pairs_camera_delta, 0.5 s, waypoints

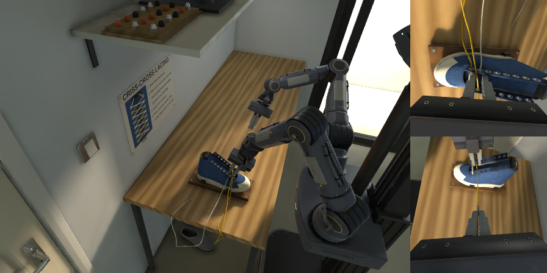R 228 -47 1330, -43 89 18, -90 -43 -3, 2. L 127 161 1240, -34 62 71, -87 -49 2, 13. Base. Camera 1047, 0 -76 -65

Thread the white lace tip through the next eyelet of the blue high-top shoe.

R: position x=+52 y=-118 z=+13 rotation rx=+12.8 ry=+13.5 rz=-7.8 grip=+1 | L: position x=-1 y=+1 z=-1 rotation rx=-0.3 ry=-0.1 rz=+0.0 | base forward=+0 left=+0 turn_left=+0.0
